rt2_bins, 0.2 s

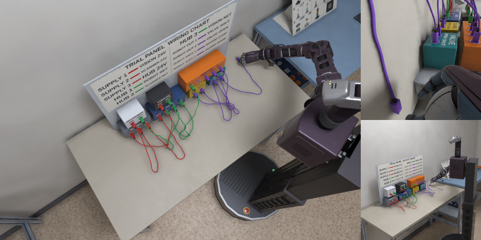R 524 -418 55, 69 -27 -67, 36 93 -1, 17, tips 13 19 104, 13 60 105, 5 36 62, -9 34 56, -18 33 50. Base. Camera 221 542 1322, 25 -29 -92, -77 -63 -1

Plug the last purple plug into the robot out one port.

0 139 127 115 128 128 130 202 128 128 128 128 128 128 128 128 128 128 128 128 128 128 128 128 128 128
